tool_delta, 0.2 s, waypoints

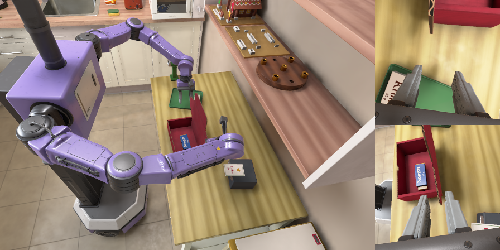R 142 731 525, -16 76 63, 97 0 24, 26. L 37 858 901, 4 95 -31, -99 0 -12, 49. Base. Camera 954, 4 77 64, 100 -6 0

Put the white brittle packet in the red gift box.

R499500500 L454450498496500513500 B500500500
